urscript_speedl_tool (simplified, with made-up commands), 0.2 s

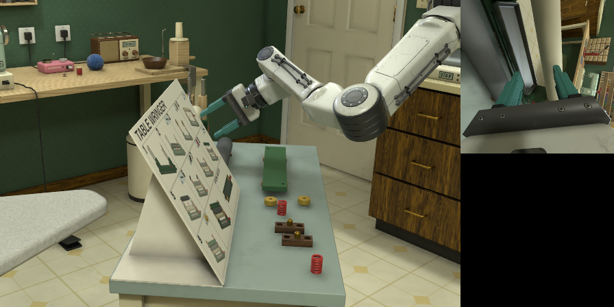R -40 411 1455, -82 56 7, -56 -83 5, 57. Base. Camera 517, 1 32 95, 100 -2 0

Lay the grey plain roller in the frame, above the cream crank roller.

speedl(in_tool([0.015, -0.023, -0.018, 0.61, 0.01, 0.01]), a=5)
rq_move(99)
set_base([0.000, 0.000, 0.00])
